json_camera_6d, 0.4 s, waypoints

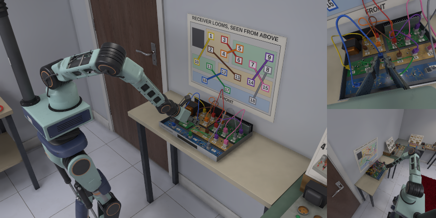R 156 61 1562, 57 30 76, 66 37 -65, 15. Base. Camera 991, -6 -84 -55
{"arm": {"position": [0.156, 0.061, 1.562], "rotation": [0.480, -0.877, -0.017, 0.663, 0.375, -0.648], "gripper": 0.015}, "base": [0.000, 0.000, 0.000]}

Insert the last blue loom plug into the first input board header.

{"arm": {"position": [0.156, 0.077, 1.568], "rotation": [0.482, -0.876, -0.027, 0.664, 0.385, -0.641], "gripper": 0.000}, "base": [0.000, 0.000, 0.000]}
